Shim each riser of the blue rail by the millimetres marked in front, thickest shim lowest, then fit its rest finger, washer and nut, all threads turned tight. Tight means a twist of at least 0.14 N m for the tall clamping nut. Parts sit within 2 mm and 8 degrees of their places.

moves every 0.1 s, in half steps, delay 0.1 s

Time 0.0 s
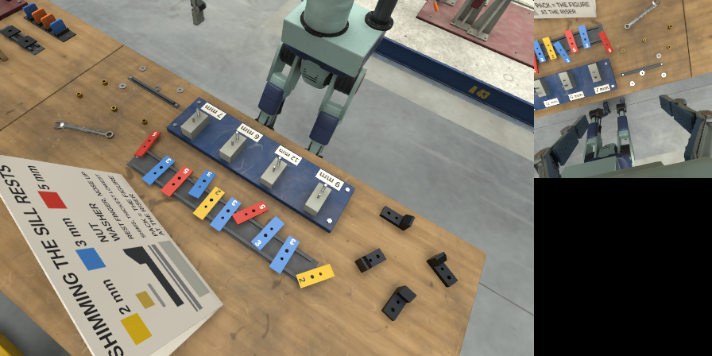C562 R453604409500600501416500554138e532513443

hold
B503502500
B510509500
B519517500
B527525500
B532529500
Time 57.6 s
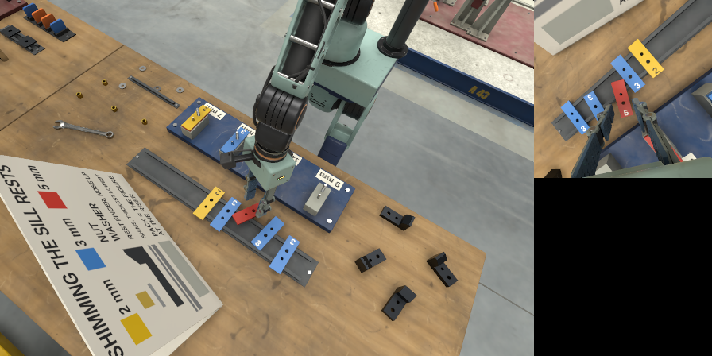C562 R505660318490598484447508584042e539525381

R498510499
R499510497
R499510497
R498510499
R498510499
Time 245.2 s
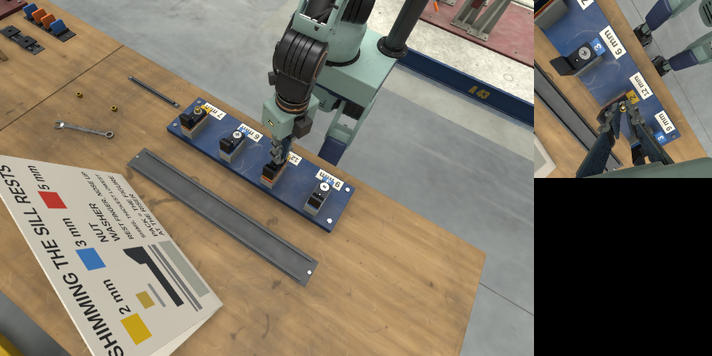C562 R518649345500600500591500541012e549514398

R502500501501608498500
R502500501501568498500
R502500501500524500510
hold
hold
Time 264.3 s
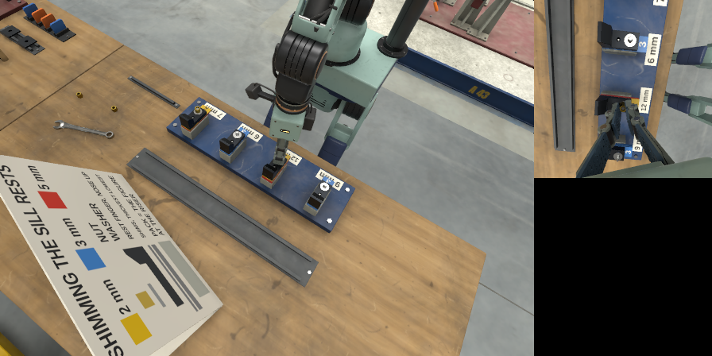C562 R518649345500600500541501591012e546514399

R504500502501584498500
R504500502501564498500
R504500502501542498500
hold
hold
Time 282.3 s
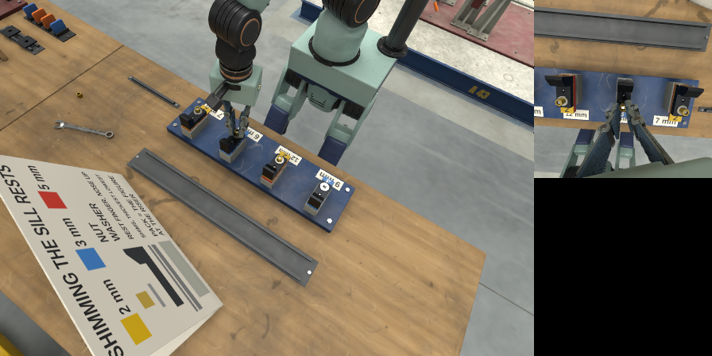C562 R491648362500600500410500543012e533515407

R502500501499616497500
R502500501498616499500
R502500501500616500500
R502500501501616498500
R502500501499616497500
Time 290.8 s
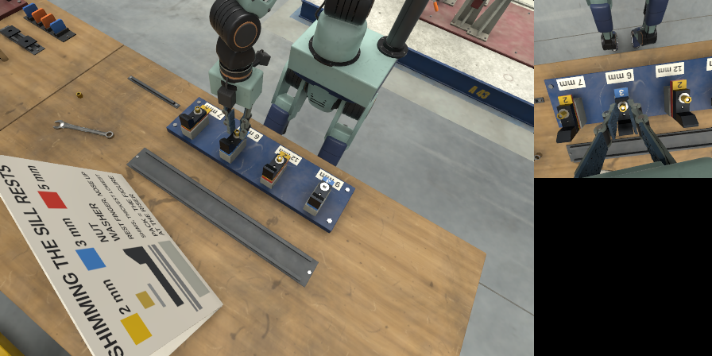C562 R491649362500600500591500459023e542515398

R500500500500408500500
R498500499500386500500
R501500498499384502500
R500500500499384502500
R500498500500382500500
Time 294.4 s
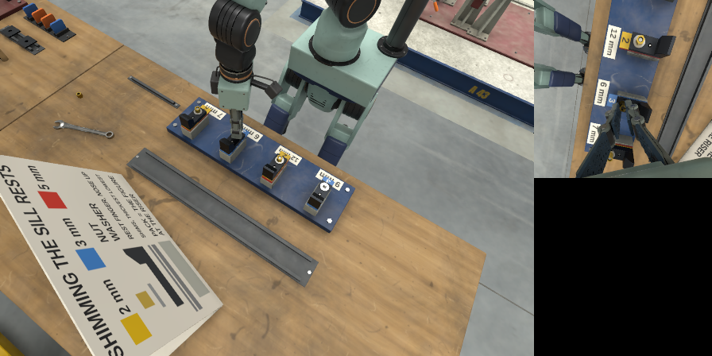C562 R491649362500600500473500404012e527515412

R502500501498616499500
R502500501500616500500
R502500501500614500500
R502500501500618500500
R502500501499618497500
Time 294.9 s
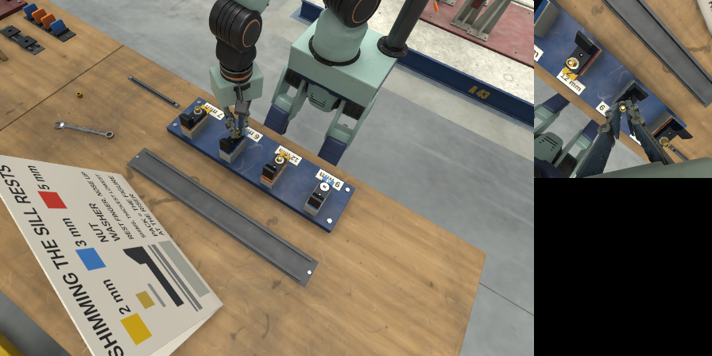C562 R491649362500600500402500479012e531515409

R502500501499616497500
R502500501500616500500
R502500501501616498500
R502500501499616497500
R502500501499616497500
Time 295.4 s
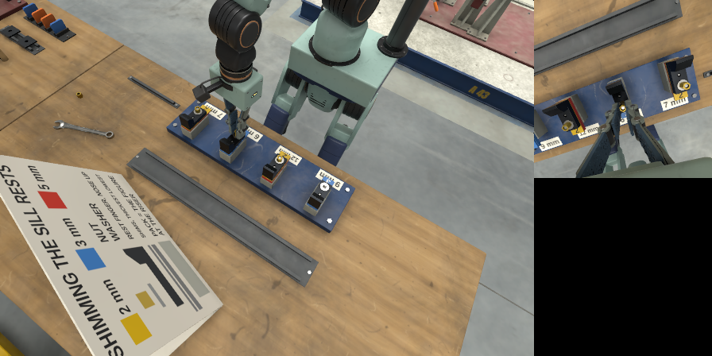C562 R491649362500600500437500577012e534515406

R502500501500616500500
R502500501500616500500
R502500501499616497500
R502500501499616497500
R502500501501616498500
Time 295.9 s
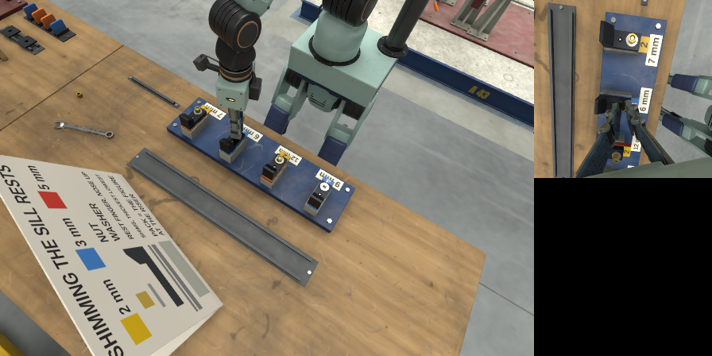C562 R491649362500600500539500592012e537515403

R502500501501616498500
R502500501501616498500
R502500501500616500500
R500500500500616500500
R500500500499616497500
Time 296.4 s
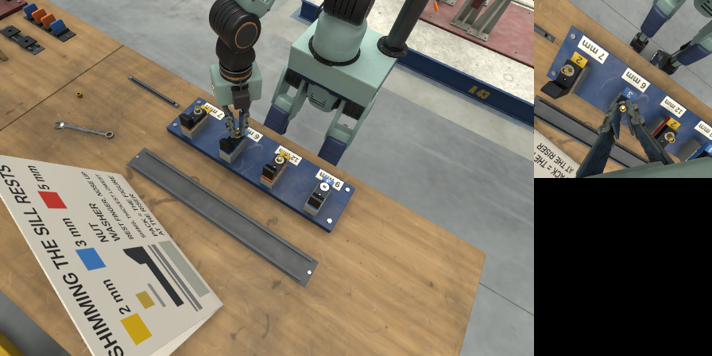C562 R491649362500600500600500508012e540515399

R500500500499608497500
R500500500501568498500
R500500500502524501510
hold
R500500500500500500500
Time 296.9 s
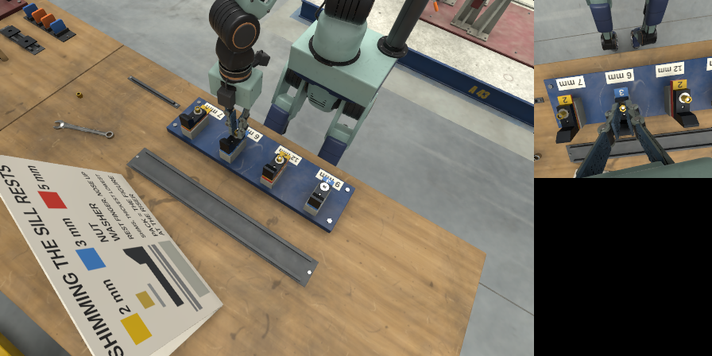C562 R491649362500600500590500457019e542515397

R500500500
R500500500500492500500
R500500500500452500500
R500500500500408500500
R500500500499388502500
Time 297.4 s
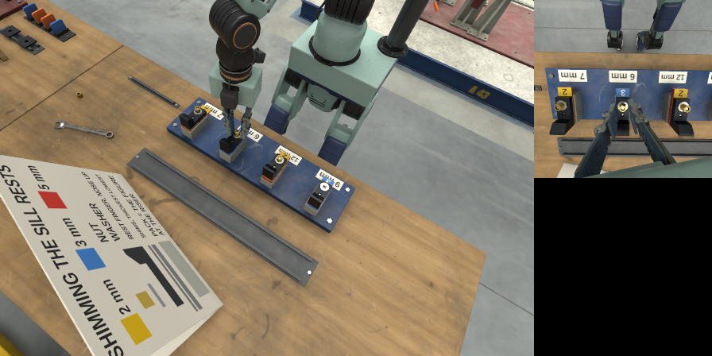C562 R491649362500600500600500490023e541515399

R500500500499382502500e484498522
R500500500500384500500
R498498499500384500500
R501500498500384500500
R502500501499382502500
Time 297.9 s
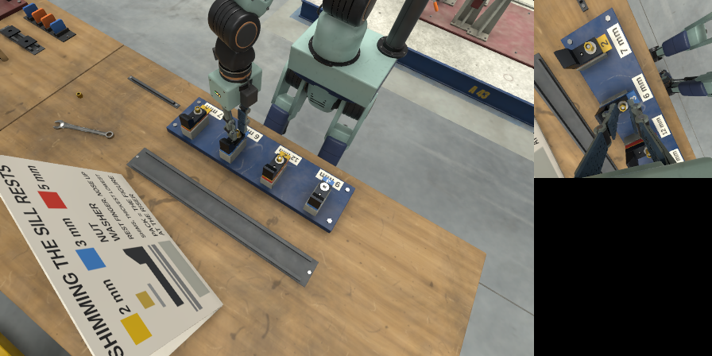C562 R491649362500600500554500584023e537515403

R500500500499384502500
R500500500502386501500
R500500500502384501500
R500500500500382500500
R499500502500382500500
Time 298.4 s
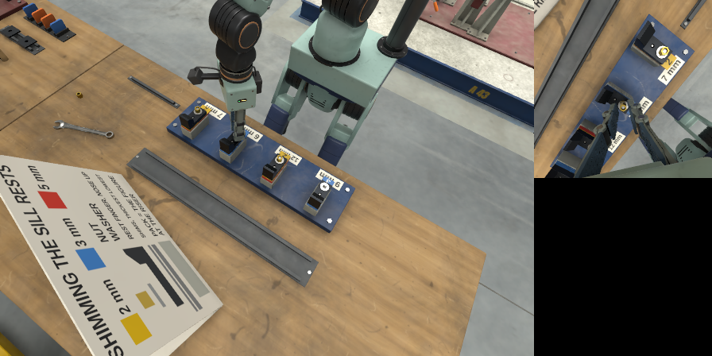C562 R491649362500600500450500587023e534515406

R500500500500384500500
R500500500500384500500
R500500500502382501500
R500500500501384503500
R500500500500384500500
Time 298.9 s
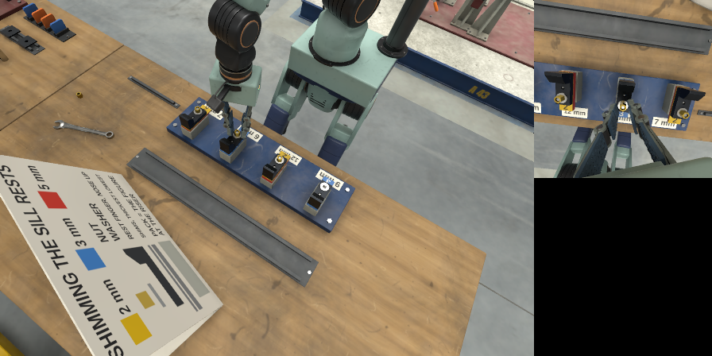C562 R491649362500600500400500496023e532515408

R500500500500384500500e482502516
R500500500500384500500
R500500500500384500500
R500500500500382500500
R500500500500384500500
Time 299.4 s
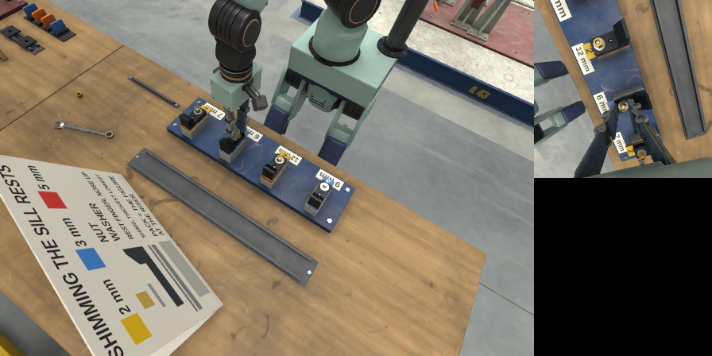C562 R491649362500600500457500410023e527515412

R500500500502392501500
R500502500500432500500
R500502500500476500500
hold
hold
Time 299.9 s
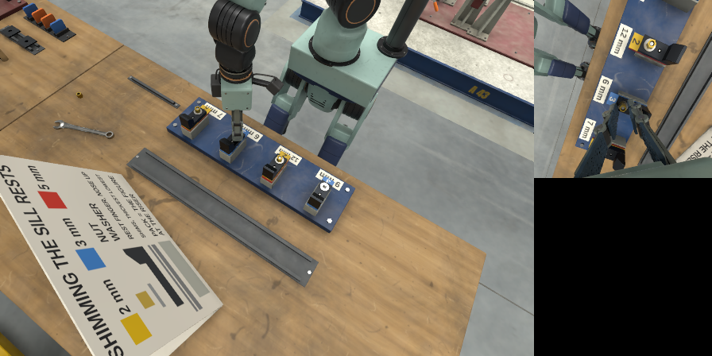C562 R491649362500600500509500400023e525516414

R500498500500502500484
hold
R500500500
hold
hold
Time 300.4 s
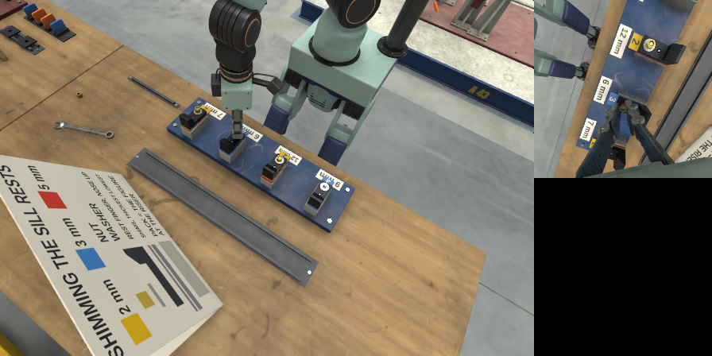C562 R491649362500600500508500400013e526516414

hold
R500500500500526500500
R500500500500574500500
R500500500500606500500
R500500500500618500500
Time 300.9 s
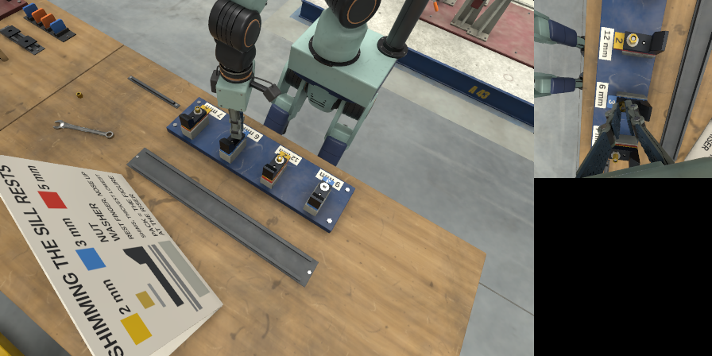C562 R491649362500600500462500407012e527516412

R499500502498618499500
R499500502498618499500
R501500503500620500500
R502500501500618500500
R502500501500618500500
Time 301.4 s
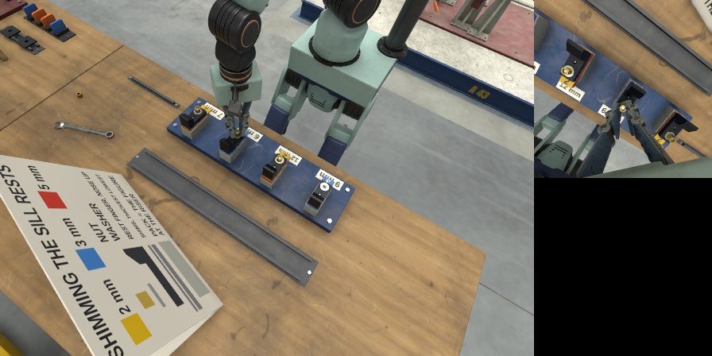C562 R491649362500600500400500492012e531515409

R502500501500620500500
R502500501501618498500
R502500501499618497500
R502500501498618499500
R502500501498618499500
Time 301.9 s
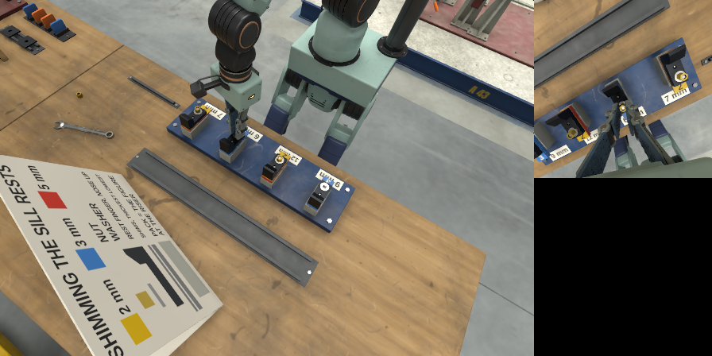C562 R491649362500600500449500586012e534515405

R502500501499618497500
R502500501499620497500
R502500501499618497500
R502500501501616498500
R503500499501614498500
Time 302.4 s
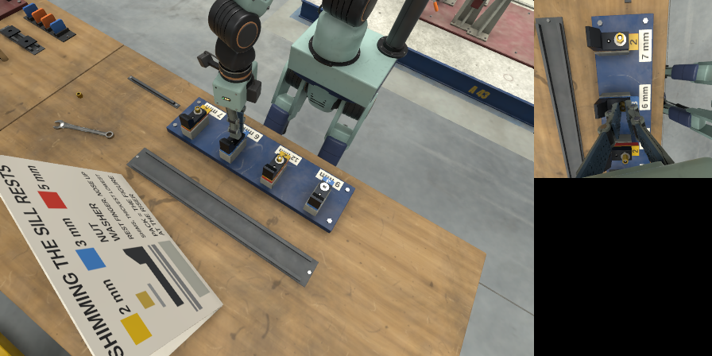C562 R491649362500600500554500584012e537515402

R503500499500602500500
R503500499498584499500
R503500499498562499500
R503500499501538498500
R501500498501518498500
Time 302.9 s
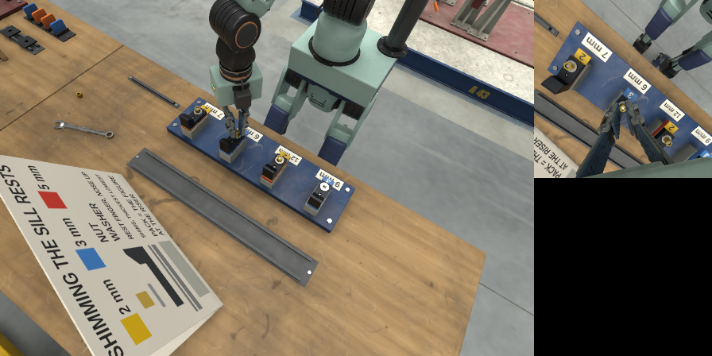C562 R491649362500600500595500531012e539515400

hold
hold
R502500501500502500512
hold
R500500500
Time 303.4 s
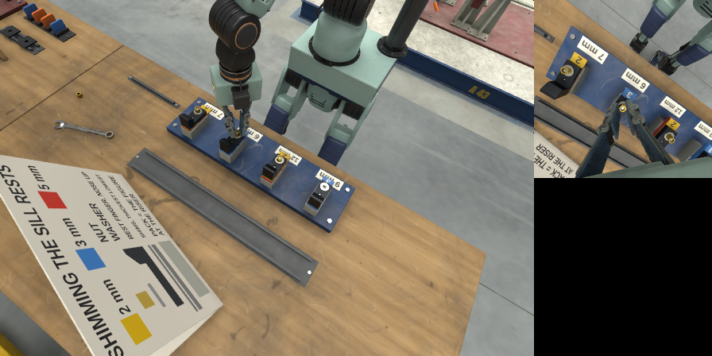C562 R491649362500600501596500529025e539515400

hold
R498492499
R500480500
R500458500
R502438501
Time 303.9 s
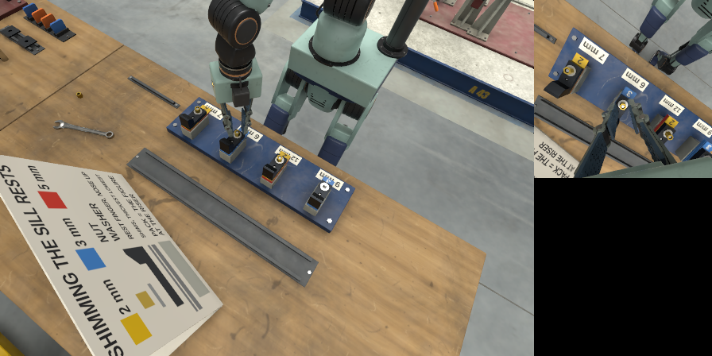C562 R491645362500600500596500529024e541514403

R500434500
R500450500
R500472500
R500490500
hold
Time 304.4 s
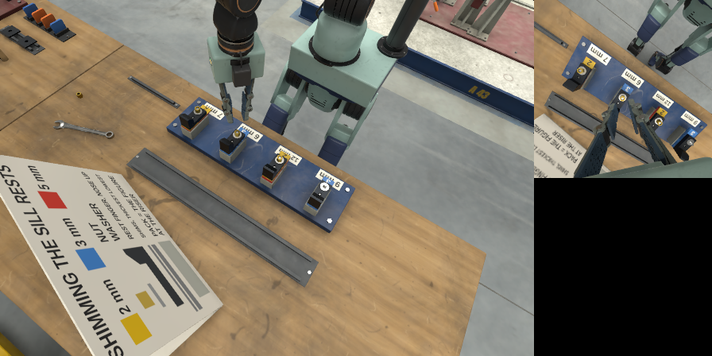C562 R491633362500600500596500529024e545512410

hold
hold
B500497500
B501491500
B501485500
B501479500
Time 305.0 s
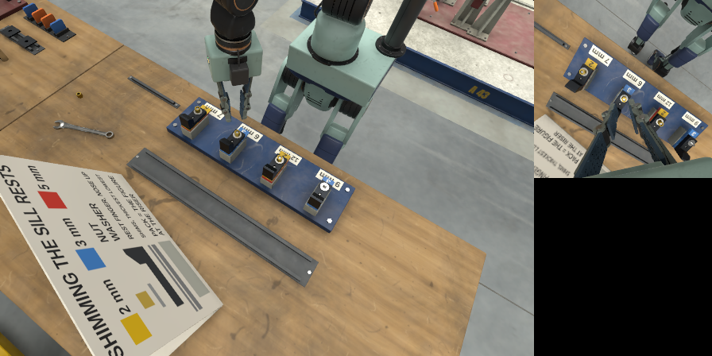C562 R488633364500600501596500529024e542512411

B501474500
B502470500
B502468499
B502466499
B502465500
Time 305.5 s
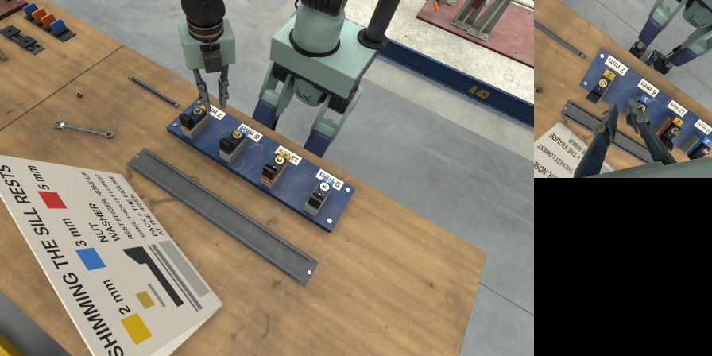C562 R474633372500600500596500529024e528512420

B502465500
B502466500
B502469500
B502473500
B501478499
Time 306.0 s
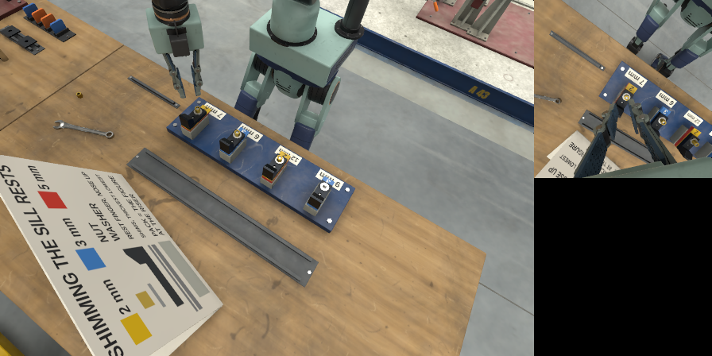C562 R459633381500600500596500529024e513512428

B501482499
B501488500
B500494500
hold
hold
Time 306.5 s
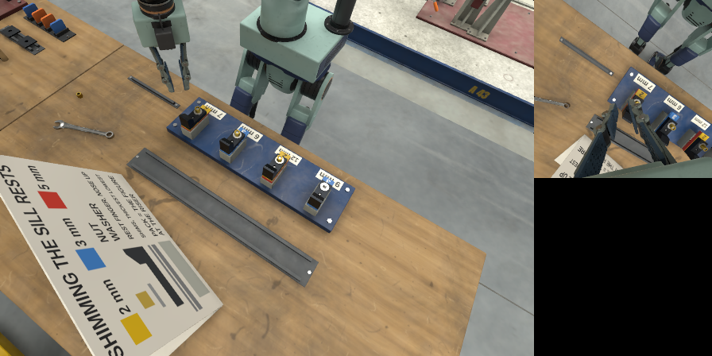C562 R454633384500600500596500529024e508512431

hold
hold
hold
R490502502500490500500
R479506504500478500500
R461514510500460500500
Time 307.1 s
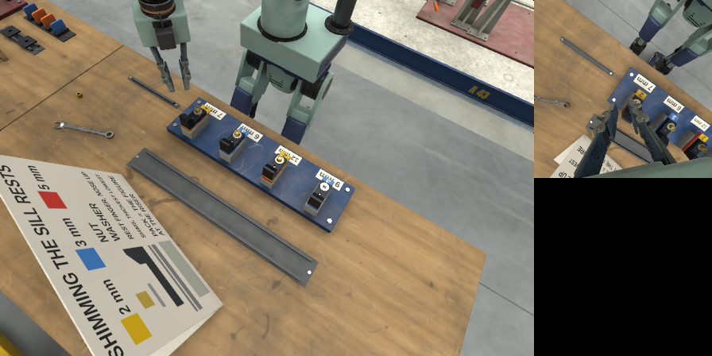C562 R453634384500600500594500534024e507512430

R447518512500444500500
R437520515500434500500
R435522516499428502500
R434522518499428502500
R432522517499428502500
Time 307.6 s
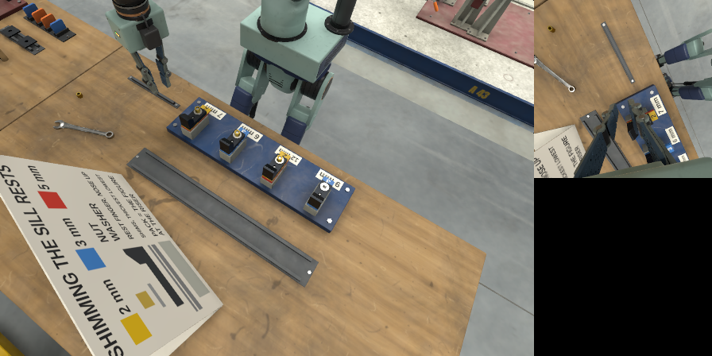C562 R438639388501600500561499579024e496516424

R433522515499426502500
R433522515501426503500
R432520517501428503500
R435520516499428502500
R432522517499426502500
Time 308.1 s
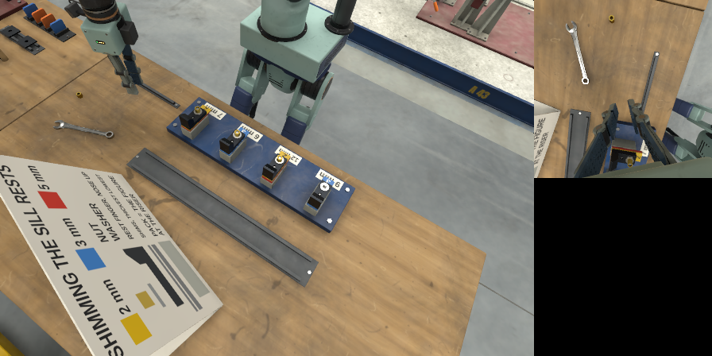C562 R419645392500600501498499600024e482522422

R432522517500428500500
R435522516500428500500
R435522516499428502500
R433522515499428502500
R432522517499428502500
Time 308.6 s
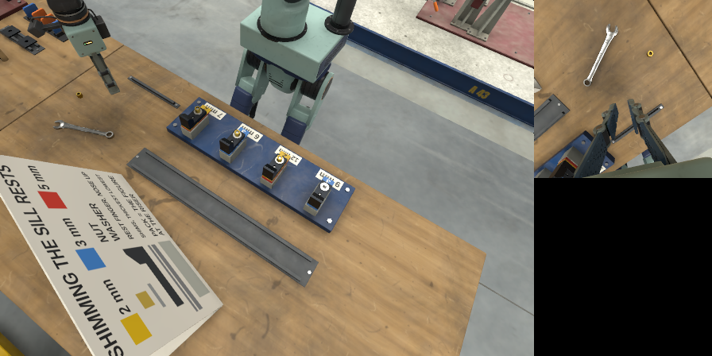C562 R401651397501600500435500576024e466531425

R432522517499426502500
R434522518499426502500
R434522518501428503500
R433522515501428503500
R437522515499432502500
